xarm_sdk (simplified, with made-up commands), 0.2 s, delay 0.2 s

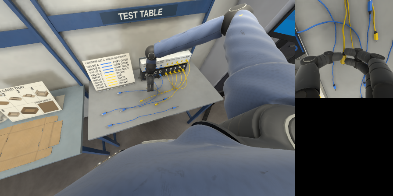R 672 -214 99, 1 2 -100, -98 18 -1, 3, tips 0 -15 159, 15 9 160, -15 13 161. Base. Head -17 57. Camera 124 -26 838, 51 -16 -85, -29 -96 0
arm.set_servo_cartesian([672.4, -213.8, 98.8, -179.4, 1.5, -100.3])
arm.set_gripper_position(19)
arm.move_thumb(0.0, -14.7, 159.1)
arm.move_index(15.2, 9.5, 160.3)
arm.move_middle(-15.2, 12.8, 160.7)
base.move(0.0, 0.0, 0.0)
head.move(-17.1, 57.4)

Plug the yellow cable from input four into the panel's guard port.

arm.set_servo_cartesian([696.6, -302.1, 168.2, -179.4, 1.0, -118.4])
arm.set_gripper_position(2)
arm.move_thumb(0.0, 7.0, 143.2)
arm.move_index(15.2, -7.8, 148.3)
arm.move_middle(-15.2, -7.5, 148.7)
head.move(-17.0, 57.3)
